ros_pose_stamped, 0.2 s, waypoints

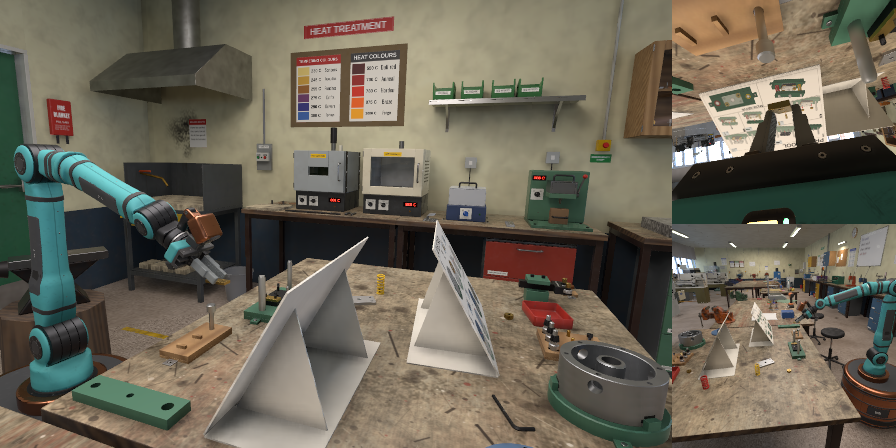R 709 -321 156, 77 -29 -57, 35 94 -1, 23. Base. Camera 996 -1228 445, 0 99 -17, 100 0 2
pose: {position: {x: 0.7089, y: -0.3215, z: 0.1564}, orientation: {x: 0.156, y: 0.873, z: -0.084, w: 0.455}}
gripper: {position: 0.0231}
base: {forward: 0.0000, left: 0.0000, turn_left: 0.000}

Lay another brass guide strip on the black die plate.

pose: {position: {x: 0.7423, y: -0.2606, z: 0.1679}, orientation: {x: 0.155, y: 0.872, z: -0.082, w: 0.457}}
gripper: {position: 0.0000}
